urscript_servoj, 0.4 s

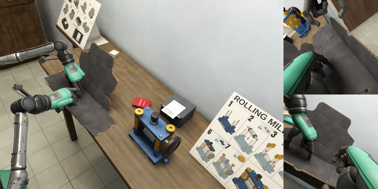R joints 48 39 -41 126 16 -73 55, 559 -82 897, 37 20 -91, 92 6 39, 38, tips 15 10 114, 15 83 114, 6 44 74, -10 40 66, -22 39 59. L joints 78 12 -43 53 77 -85 -61, 637 44 836, 1 0 -100, -4 100 0, 58, tips 15 3 124, 15 -98 125, 6 -44 74, -10 -41 66, -21 -39 59. Torso joints 170. Base. Camera 377 -727 1559, 49 53 -69, 78 -62 7
servoj([0.8324, 0.6856, -0.7132, 2.1995, 0.2870, -1.2731, 0.9566]) # right
rq_move(154) # right
set_thumb([0.015, 0.010, 0.114]) # right
set_index([0.015, 0.083, 0.114]) # right
set_middle([0.006, 0.044, 0.074]) # right
set_ring([-0.010, 0.040, 0.066]) # right
set_little([-0.022, 0.039, 0.059]) # right
servoj([1.3564, 0.2156, -0.7569, 0.9181, 1.3495, -1.4793, -1.0661]) # left
rq_move(100) # left
set_thumb([0.015, 0.003, 0.124]) # left
set_index([0.015, -0.098, 0.125]) # left
set_middle([0.006, -0.044, 0.074]) # left
set_ring([-0.010, -0.041, 0.066]) # left
set_little([-0.021, -0.039, 0.059]) # left
set_torso([0.170])
set_base([0.000, 0.000, 0.0000])

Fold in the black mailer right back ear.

servoj([0.8508, 0.8436, -0.4909, 2.0656, 0.8453, -1.2042, 0.7446]) # right
rq_move(155) # right
set_thumb([0.015, 0.010, 0.113]) # right
set_little([-0.021, 0.039, 0.060]) # right
servoj([1.3425, 0.2087, -0.7633, 0.8895, 1.3464, -1.4683, -1.0903]) # left
rq_move(139) # left
set_thumb([0.017, -0.004, 0.125]) # left
set_index([0.017, -0.091, 0.126]) # left
set_ring([-0.010, -0.041, 0.065]) # left
set_little([-0.021, -0.040, 0.060]) # left
set_torso([0.169])
set_base([0.000, 0.000, 0.0002])
